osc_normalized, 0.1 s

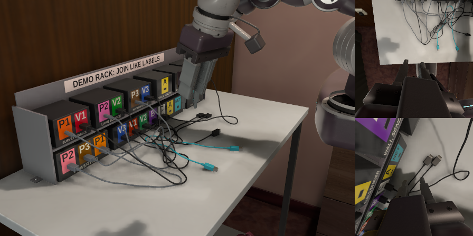R 610 -159 75, 18 -21 -96, -79 -61 -1, 32. L 349 293 294, 29 -7 -95, -21 -98 1, 30. Base. Camera 42 852 490, 48 -79 -38, -85 -52 1

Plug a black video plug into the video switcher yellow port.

[-0.006, -0.082, -0.024, -0.021, -0.023, -0.203, 0.32, 0.000, 0.000, 0.000, 0.000, 0.000, 0.000, 0.36, 0.000, 0.000, 0.000]
